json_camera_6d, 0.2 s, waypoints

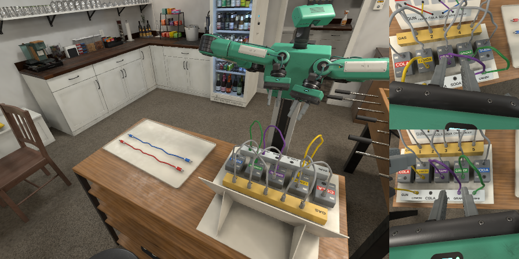R 367 -121 921, -18 98 -1, -94 -17 31, 27. L 418 -58 823, -42 90 13, -65 -40 65, 27. Base. Camera 775, -5 -82 -57
{"right": {"position": [0.367, -0.121, 0.921], "rotation": [-0.306, -0.067, -0.950, -0.935, -0.166, 0.313], "gripper": 0.027}, "left": {"position": [0.418, -0.058, 0.823], "rotation": [-0.633, -0.186, -0.752, -0.648, -0.403, 0.646], "gripper": 0.027}, "base": [0.000, 0.000, 0.000]}

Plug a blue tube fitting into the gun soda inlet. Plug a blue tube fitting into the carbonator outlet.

{"right": {"position": [0.367, -0.121, 0.921], "rotation": [-0.307, -0.068, -0.949, -0.935, -0.163, 0.314], "gripper": 0.027}, "left": {"position": [0.418, -0.057, 0.823], "rotation": [-0.638, -0.185, -0.748, -0.646, -0.400, 0.650], "gripper": 0.027}, "base": [0.010, -0.036, -0.003]}
